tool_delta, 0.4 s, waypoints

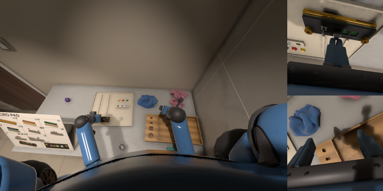R 163 678 310, 2 87 50, 92 18 -34, 94. L -339 778 308, 0 87 49, -100 0 0, 2. Base. Camera 840, 0 84 54, 100 0 0

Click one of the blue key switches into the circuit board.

R500500500 L498500495500500500498 B500500500
